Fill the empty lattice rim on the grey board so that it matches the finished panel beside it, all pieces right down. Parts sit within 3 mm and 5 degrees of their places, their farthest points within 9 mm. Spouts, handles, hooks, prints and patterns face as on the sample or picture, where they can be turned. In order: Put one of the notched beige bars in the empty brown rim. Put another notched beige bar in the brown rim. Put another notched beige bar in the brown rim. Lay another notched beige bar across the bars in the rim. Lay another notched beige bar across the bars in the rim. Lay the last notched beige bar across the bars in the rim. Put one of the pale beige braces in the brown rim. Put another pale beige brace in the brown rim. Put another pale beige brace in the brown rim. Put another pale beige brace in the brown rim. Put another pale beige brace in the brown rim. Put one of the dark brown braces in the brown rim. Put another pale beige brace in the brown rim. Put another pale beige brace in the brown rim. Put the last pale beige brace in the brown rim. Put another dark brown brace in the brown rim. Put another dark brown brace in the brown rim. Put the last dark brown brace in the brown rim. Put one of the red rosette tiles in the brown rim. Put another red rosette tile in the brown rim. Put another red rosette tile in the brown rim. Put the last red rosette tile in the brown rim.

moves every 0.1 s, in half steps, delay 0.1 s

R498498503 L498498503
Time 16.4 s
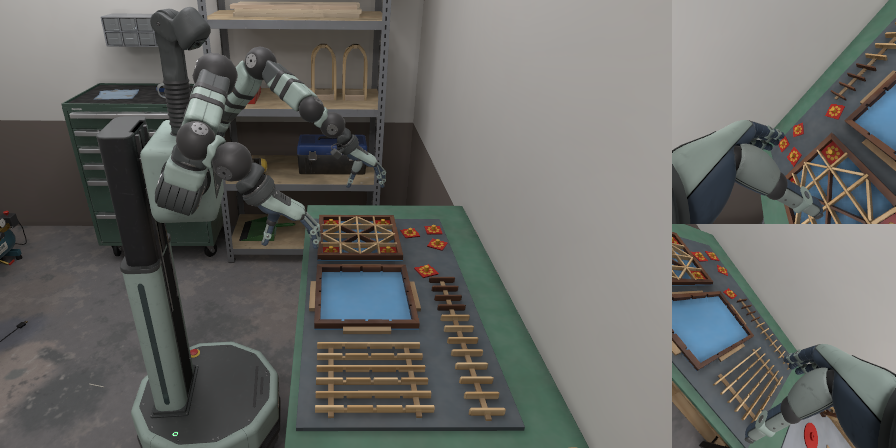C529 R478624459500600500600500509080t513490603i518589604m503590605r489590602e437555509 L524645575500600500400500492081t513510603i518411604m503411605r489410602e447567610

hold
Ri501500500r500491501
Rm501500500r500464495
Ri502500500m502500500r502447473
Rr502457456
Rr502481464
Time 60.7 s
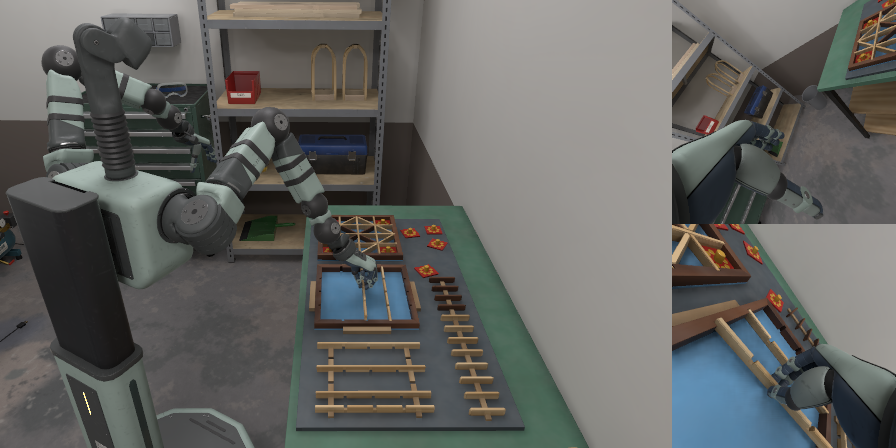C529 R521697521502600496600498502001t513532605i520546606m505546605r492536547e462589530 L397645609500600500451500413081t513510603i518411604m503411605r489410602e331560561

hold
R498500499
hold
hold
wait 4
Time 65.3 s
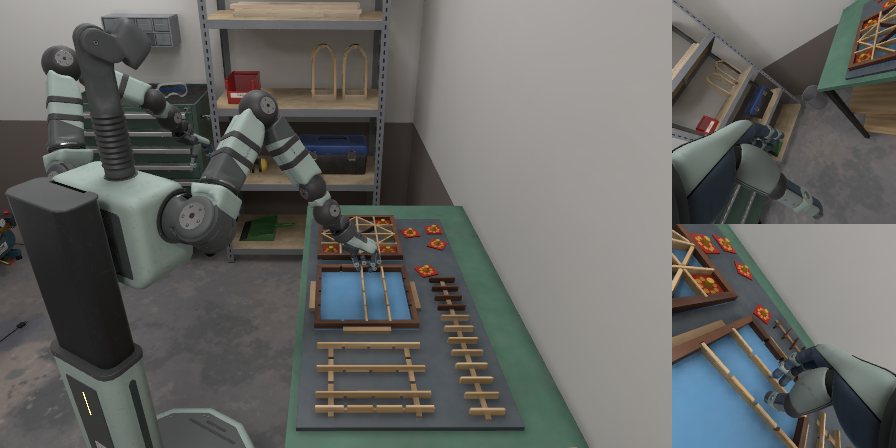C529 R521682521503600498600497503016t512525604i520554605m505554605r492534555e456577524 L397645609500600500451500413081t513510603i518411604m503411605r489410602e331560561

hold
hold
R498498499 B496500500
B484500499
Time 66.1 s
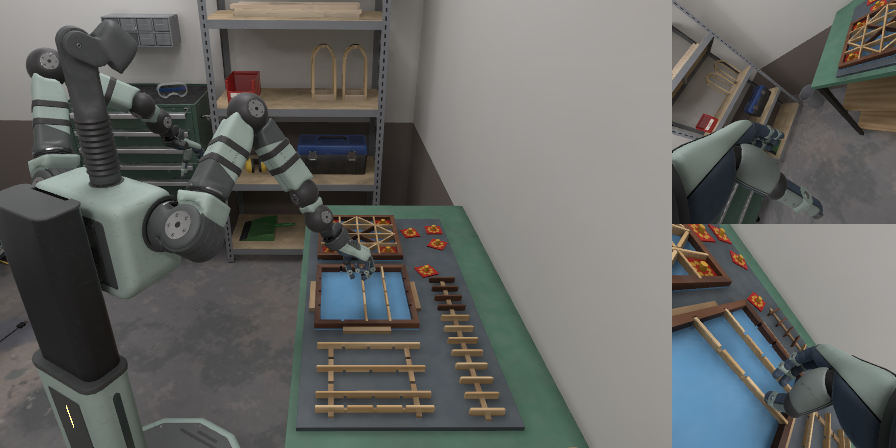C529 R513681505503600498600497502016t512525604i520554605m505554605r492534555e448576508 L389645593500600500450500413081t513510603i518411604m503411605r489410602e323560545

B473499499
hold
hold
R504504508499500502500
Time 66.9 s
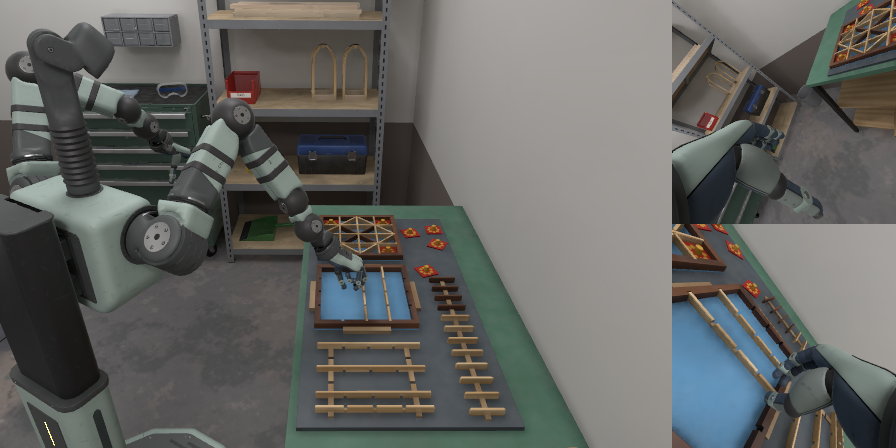C529 R510681499503600498600497502016t512525604i520554605m505554605r492534555e445576502 L387645588500600500450500413081t513510603i518411604m503411605r489410602e320560540

hold
hold
hold
R498498486500494500500
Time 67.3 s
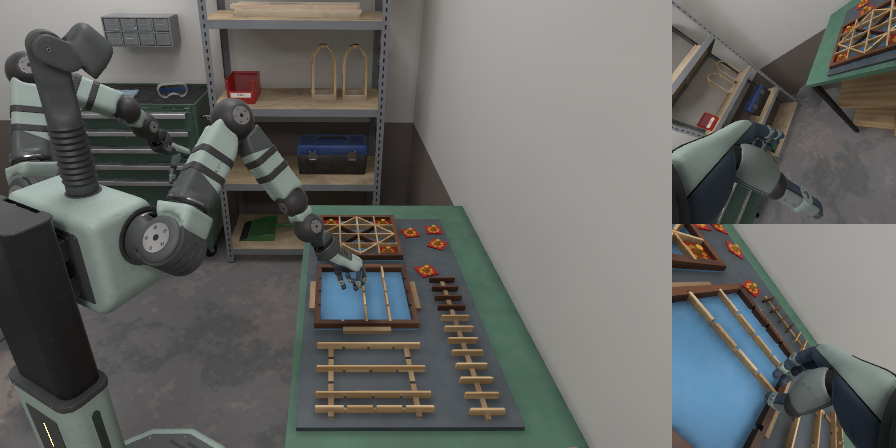C529 R510681500503600498600497502016t512525604i520554605m505554605r492534555e445576502 L387645588500600500450500413081t513510603i518411604m503411605r489410602e321560540

R500500474500488500500
R503502461500480500500
R506504448500472500500
R507506437502466501500
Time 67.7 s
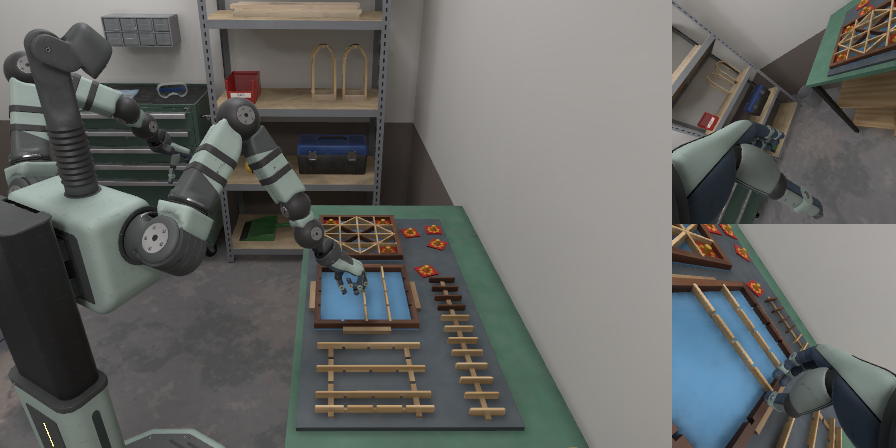C529 R511682494503600498599498514016t512525604i520554605m505554605r492534555e449575499 L387645588500600500450500413081t513510603i518411604m503411605r489410602e320560540

R507508434502464501500
R505506433500462500500
R504506431500462500500
R504506434500462500500
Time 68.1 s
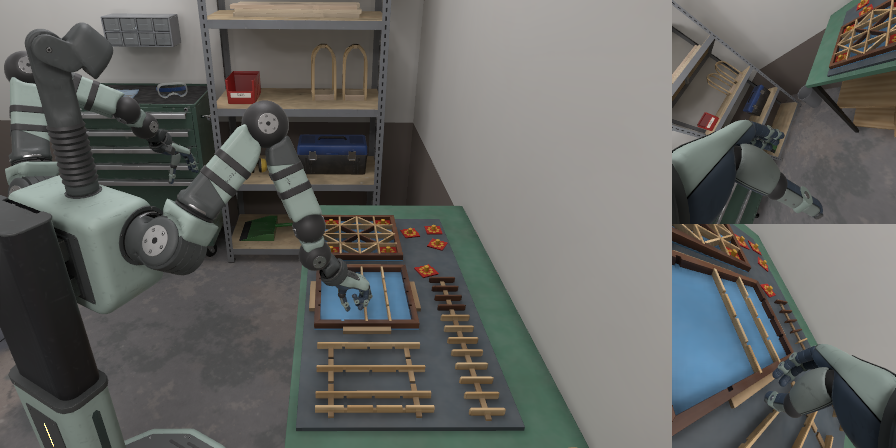C529 R512683480502600499592498539016t512525604i520554605m505554605r492534555e465572481 L387645588500600500450500413081t513510603i518411604m503411605r489410602e320560540

R504506434498462499500
R504506434497462500500
R504506434499462502500
R504506434500460500500
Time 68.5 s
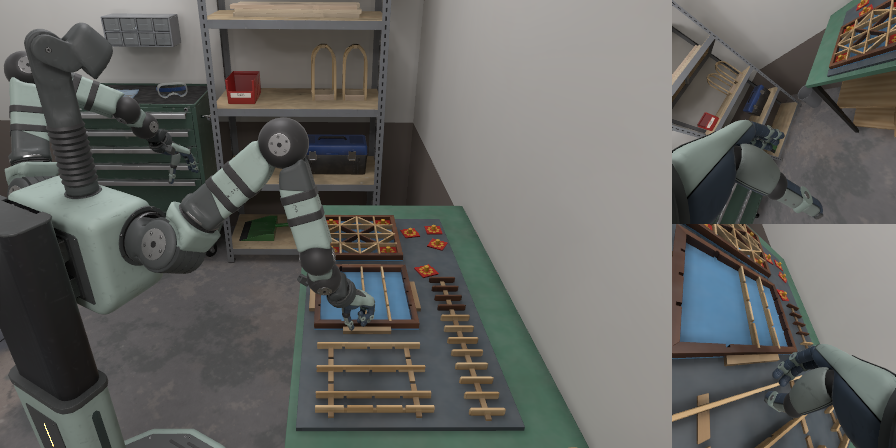C529 R514685466502600500578499563016t512525604i520554605m505554605r492534555e476574459 L387645588500600500450500413081t513510603i518411604m503411605r489410602e321560540

R503506436500462500500
R503506436500462500500
R504504434499462502500
R504504434499464502500
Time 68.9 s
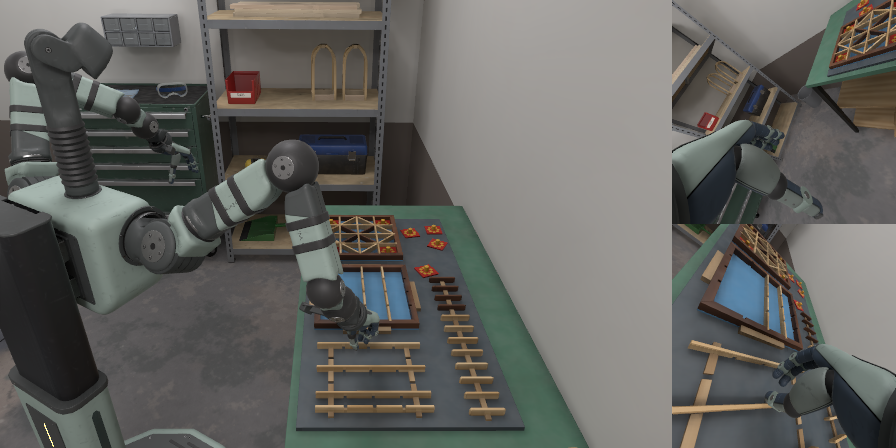C529 R515686452501600500557499582016t512525604i520554605m505554605r492534555e481579444 L387645588500600500450500413081t513510603i518411604m503411605r489410602e321560540

R504506437500464500500e520538465
R504506437500464500500e522546469
R506506435500464500500e517546465
R503506436500464500500
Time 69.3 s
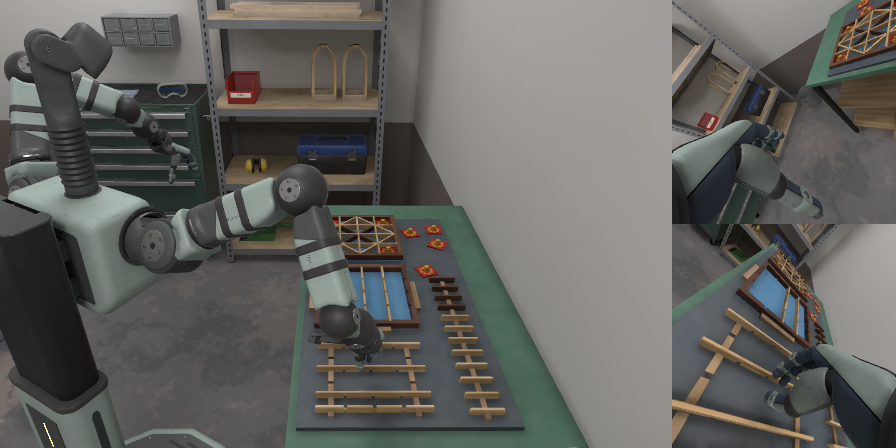C529 R517688439501600500533500594016t512525604i520554605m505554605r492534555e485587436 L387645588500600500450500413081t513510603i518411604m503411605r489410602e321560540

R502506437502464501500
R502510443500466503500e502544446
R503516451499470502500
R502520466500480500500
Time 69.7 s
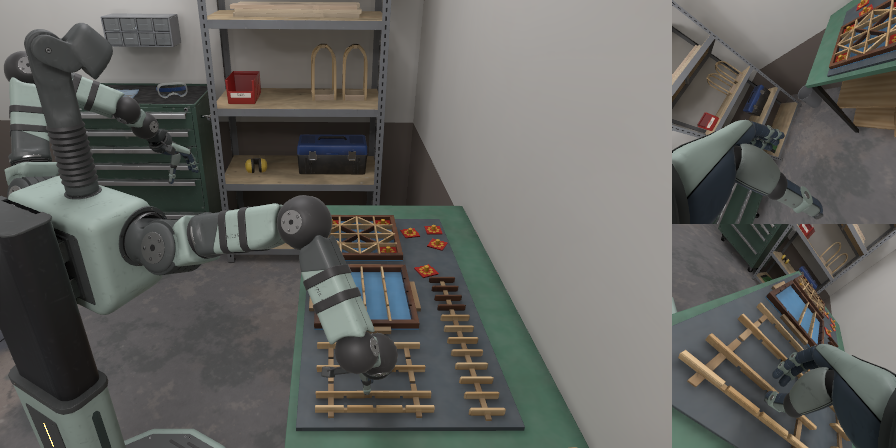C529 R518690426499600500507500600016t512525604i520554605m505554605r492534555e487597426 L387645588500600500450500413081t513510603i518411604m503411605r489410602e320560540

R499520479500490500500
R497516490500496500500
R498510496498498499500
hold
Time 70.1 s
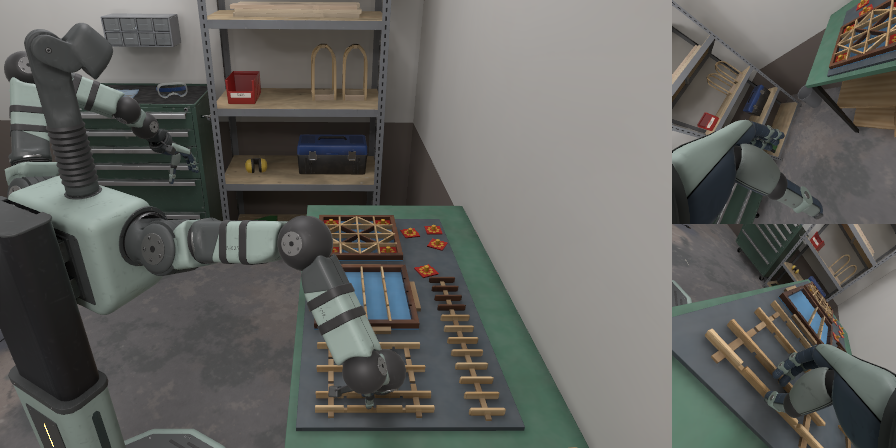C529 R518694422499600500500500600016t512525604i520554605m505554605r492534555e487603421 L387645588500600500450500413081t513510603i518411604m503411605r489410602e321560540

R497500500
hold
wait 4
R499506502501500498500
R498516503
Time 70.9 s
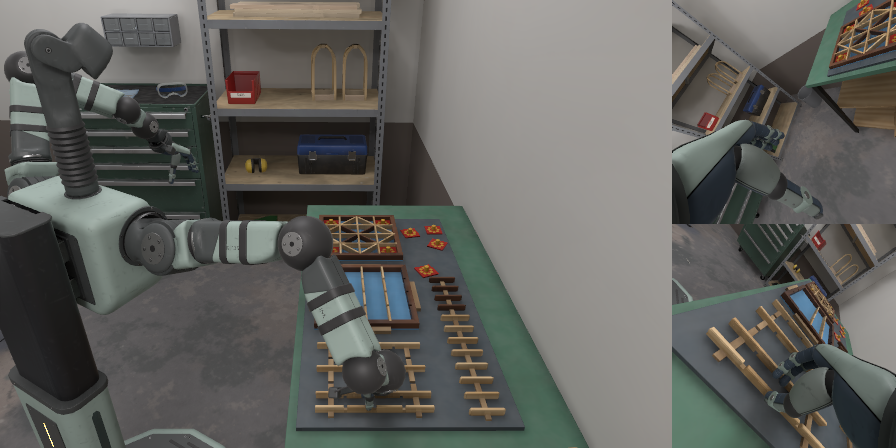C529 R519695422500600500500500600016t512525604i520554605m505554605r492534555e488604421 L387645588500600500450500413081t513510603i518411604m503411605r489410602e321560540

R497520500501500498500
R498518499t500502500i500499500m500499500
R497514500t501503499
R497510500t501508498i499496499m500496499r500500499
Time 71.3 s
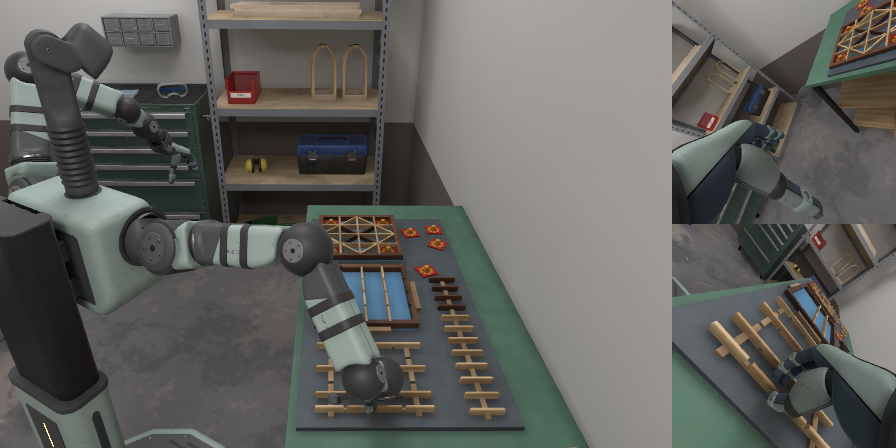C529 R519699422500600501500499600015t512525604i520554605m505554605r492534555e488606420 L387645588500600500450500413081t513510603i518411604m503411605r489410602e321560540

Rt500501500i500499500m500499500r500500501
Rt500504499i500498499m500498499r500500499
Rt499497501i500501500m500500501r500500501
Rt500501501i500497501m500496501
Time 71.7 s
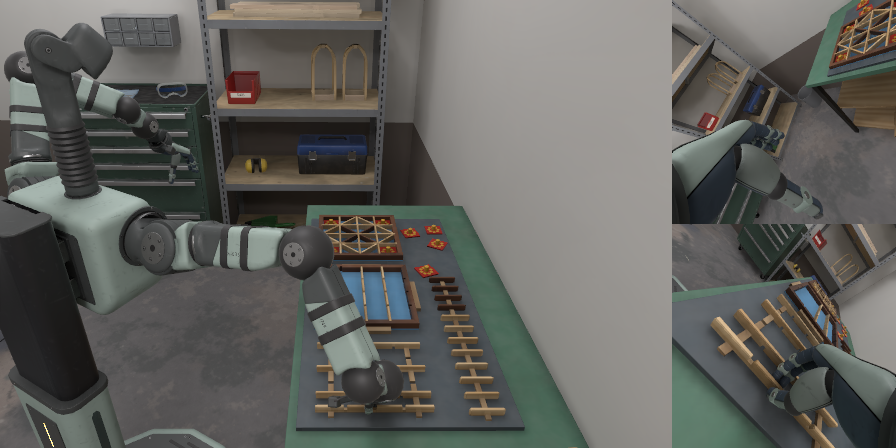C529 R519700422501600501499499600009t513529604i520551605m505551605r492534555e488607420 L387645588500600500450500413081t513510603i518411604m503411605r489410602e321560540

Rt500501501i500498501
Rt500504500i500496500m500494499
Rt500505500i500494500m500494499
Rt499500500m500499500
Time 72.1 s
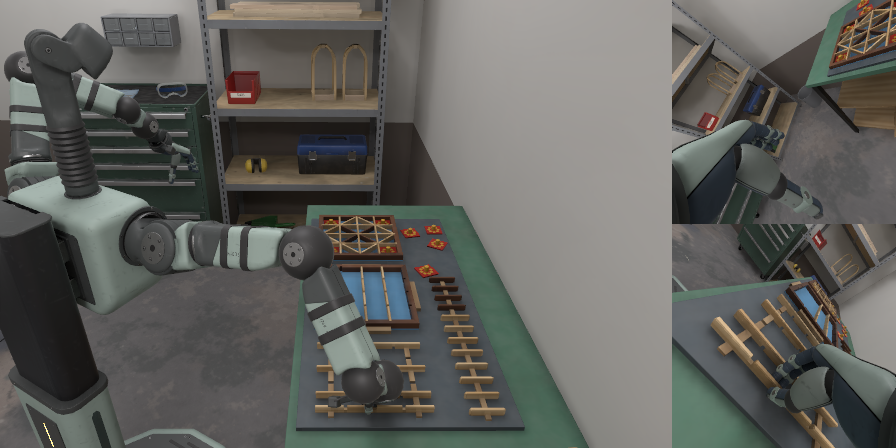C529 R519700422501600501500499600005t513530604i520549605m505547606r492534556e488607420 L387645588500600500450500413081t513510603i518411604m503411605r489410602e321560540

Rt500499500i500494500
Rt501507498i499498498m500497498r500500499
Rt501513496i499496498m500494497r500500498
Rt502518494i498495497m500493497r500500497
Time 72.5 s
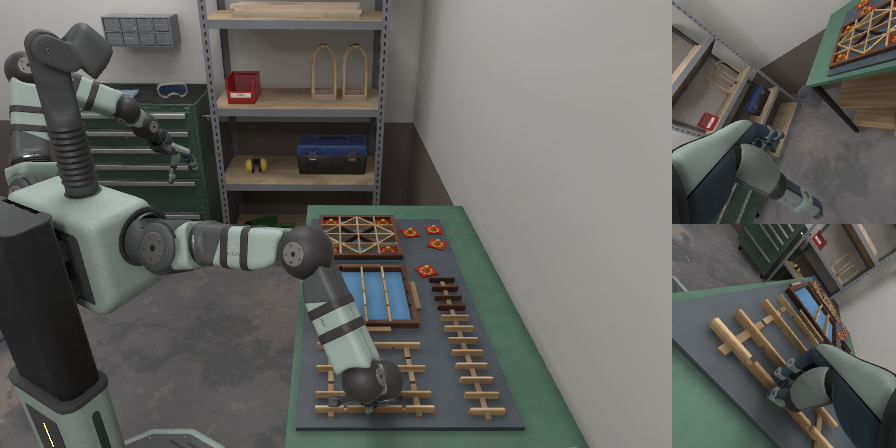C529 R519700422501600501499499600003t513530605i520545606m505546606r492534556e488607420 L387645588500600500450500413081t513510603i518411604m503411605r489410602e321560540

Rt502516494i498493497m499493497
R497488500m499492496r500500498
R497478500r500500498
R497470500t501514495i499492497r500500498
